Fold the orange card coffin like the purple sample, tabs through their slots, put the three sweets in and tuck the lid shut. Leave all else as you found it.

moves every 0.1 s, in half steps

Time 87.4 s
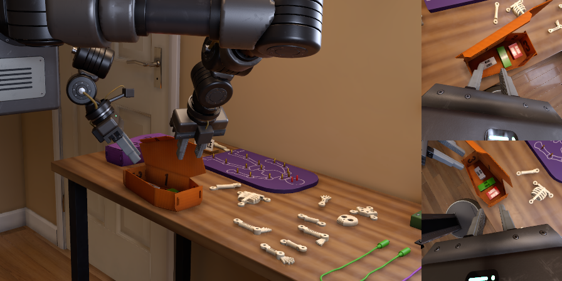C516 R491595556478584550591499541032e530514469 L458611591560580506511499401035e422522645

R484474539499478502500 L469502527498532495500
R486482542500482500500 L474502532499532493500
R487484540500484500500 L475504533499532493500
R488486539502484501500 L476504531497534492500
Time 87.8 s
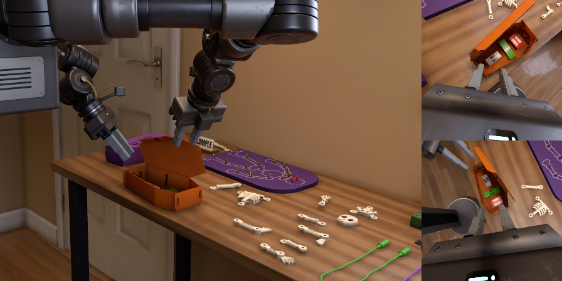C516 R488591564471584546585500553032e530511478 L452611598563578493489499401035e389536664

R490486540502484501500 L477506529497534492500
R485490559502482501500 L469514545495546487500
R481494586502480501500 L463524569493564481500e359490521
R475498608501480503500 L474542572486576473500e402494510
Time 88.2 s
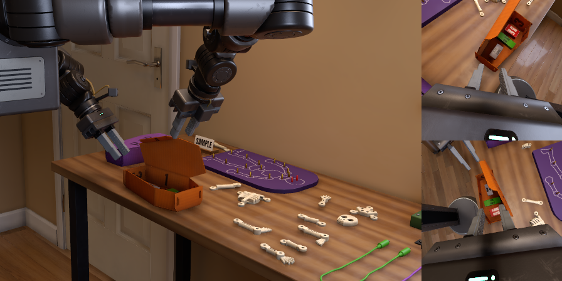C516 R486589576465583543578500563032e529510491 L447614606563572471459499409035e362538669

R471498615502478501500 L498556555480578468500e477514498
R475500612502478501500 L511548528482556473500e520528492
R478500609502478501500 L512524508489528486500e520518494
R484500579502486501500 L504504497497508496500
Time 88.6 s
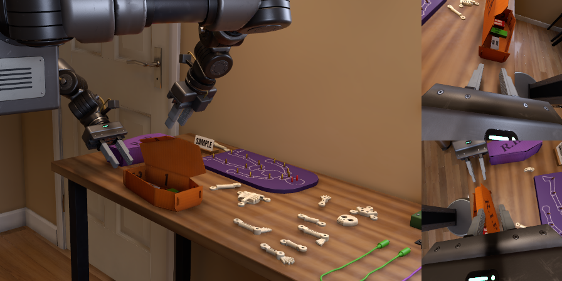C516 R481589599458582538567500574032e522510514 L447622614557557441428500431035e360541669

R486498538502494501500
R495498506 L496498498
hold
hold
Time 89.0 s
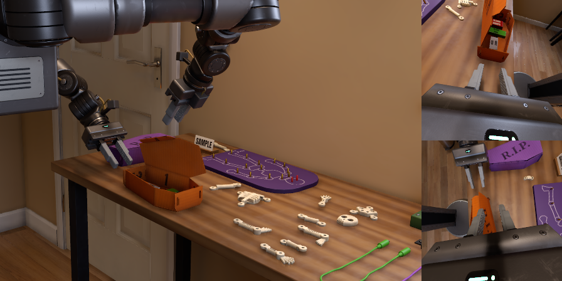C516 R479589603457582537565500576032e520511519 L447622614556557440427500431035e361541669

hold
hold
hold
hold
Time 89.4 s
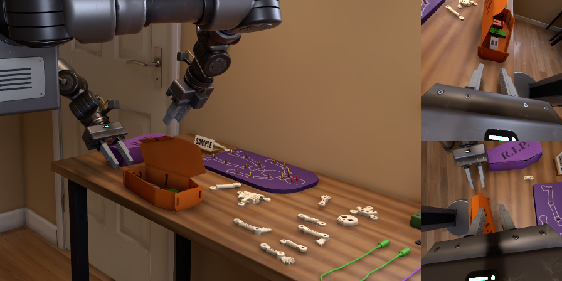C516 R479589603457582537565500576032e520511518 L447622614556557440427500431035e361541669

R502500496
hold
hold
hold
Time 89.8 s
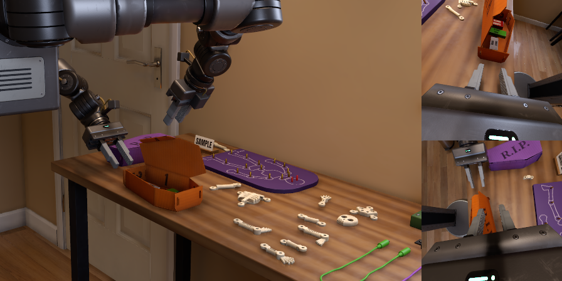C516 R479589603457582537565500576032e520511518 L447622614556557440427500431035e361541669

L504504495500500500540
L511508490500500500540
L516512485500500500540
L516512485500500500540
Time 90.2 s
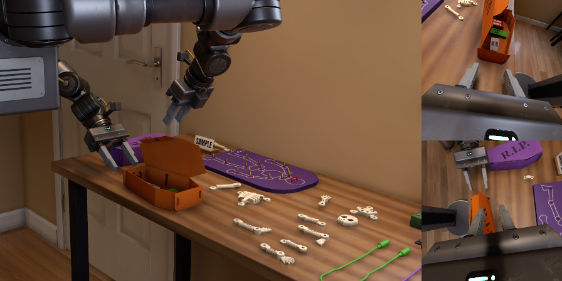C516 R479589603457582537565500576032e520511518 L449624612556557440427500431064e363542668

L519514478500500500532
L526514473
L536512462
L544510455
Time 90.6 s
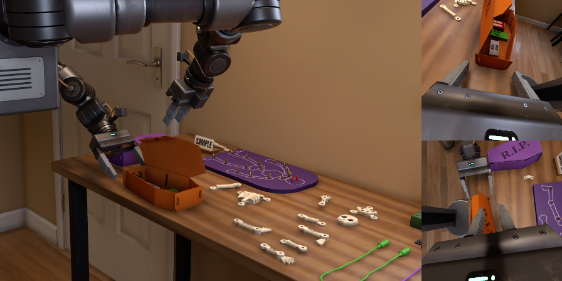C516 R479589603457582537565500576032e520511518 L454626607556557440427500431096e369546666

L545506453
L537504460
L522500477
hold
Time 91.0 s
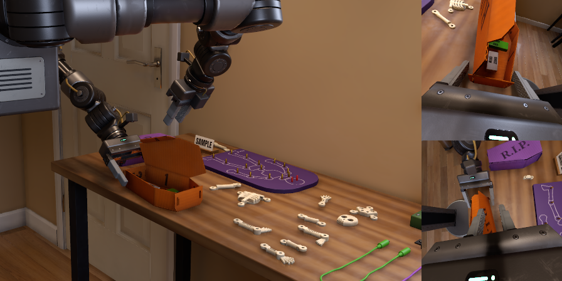C516 R479589603457582537565500576032e520511518 L461627599556557440427500431096e376549663

hold
hold
hold
hold
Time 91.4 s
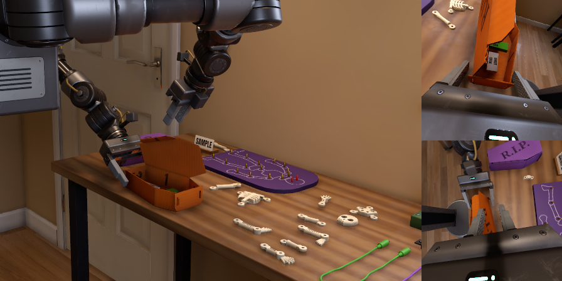C516 R479589603457582537565500576032e520511518 L461627599556557440427500431096e376549663

R502536501 L500500500500500500480
R502570496
R489578477500506500500
R475556459500516500500
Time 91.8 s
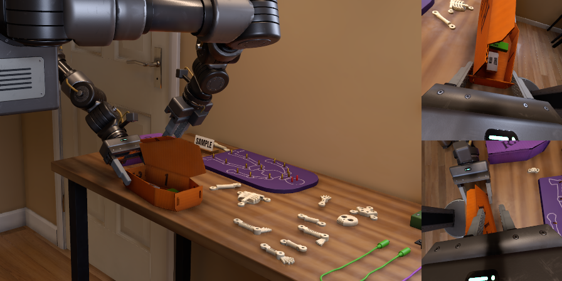C516 R478600601457582538567500574032e520518518 L461627599556557440427500431078e376549663

R462540444500522500500
R457534442502524501500e516532457
R462532450502524501500
R466532459500520500500
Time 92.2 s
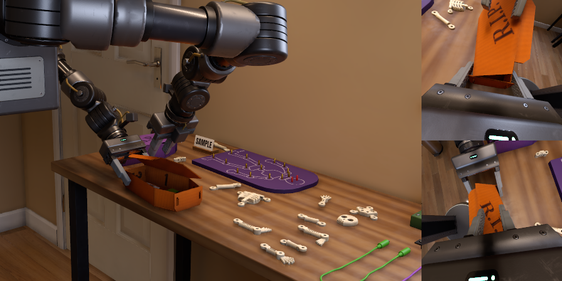C516 R471607590464582545578500562032e523524510 L461627599556557440427500431078e376549663

R465528463498516499500
R461520466500510500500
R472512475500506500500 L500500500
R489510490501502498500
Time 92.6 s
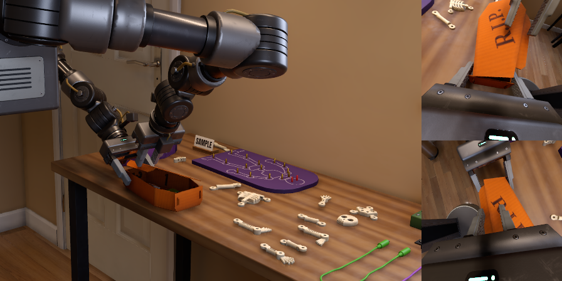C516 R464611585468582547582499557032e524530507 L461627599556557440427500431078e376549663

R504508502502500496500
R509510504504500495500
R513510506506500492500
R514510507508500488500
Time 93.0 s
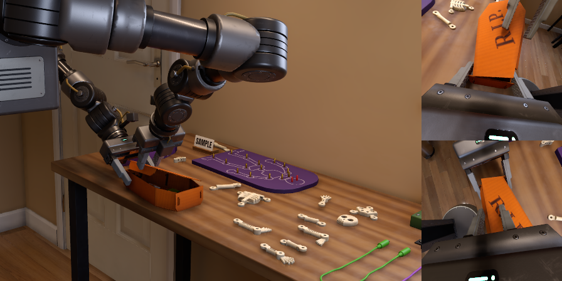C516 R466613585471582550582495557033e524531507 L461627599557557441428500431078e376549663

R517510510508500488500
R519508511507500490500
R515506510503500493500
hold
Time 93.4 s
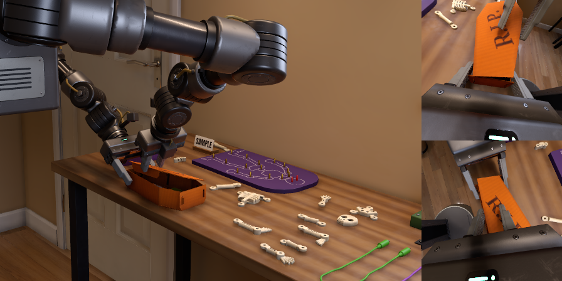C516 R468614587474581552581489557033e524532506 L462627600557557441429500430078e376549663

hold
hold
R505508503
R504516502
R502522501
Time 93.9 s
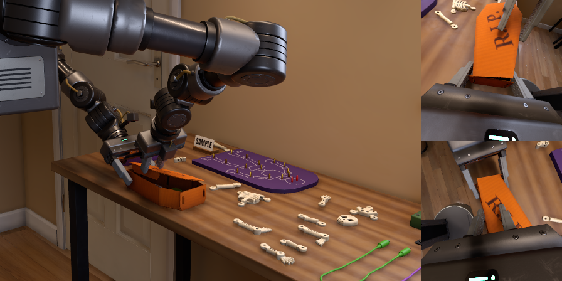C516 R468615586474581552581489558034e523533506 L462627600557557442429500430078e376550663

R502522501
R495518496501502498500
R488506492
R481502489
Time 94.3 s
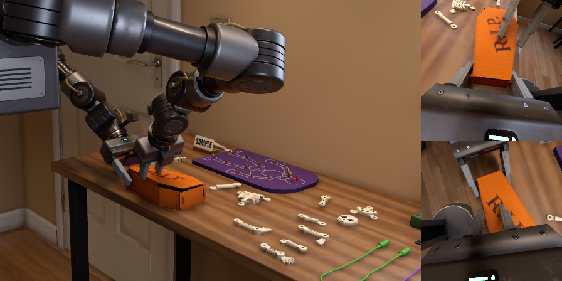C516 R467618585476581553581488557033e523536506 L461627599557557441428500430078e376549663

R479504488
R483508490
R490512493
hold
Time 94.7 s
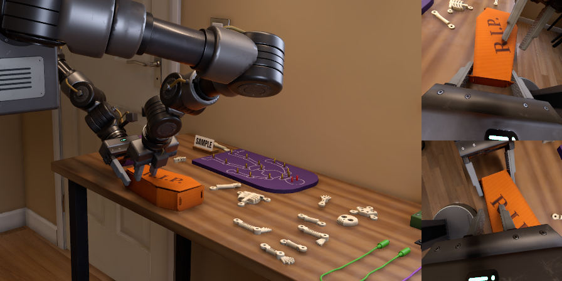C516 R464619584476581553581487557033e522538506 L461627599556557440427500431078e376549663

hold
hold
R498504499 L502500501500500500522
hold
hold
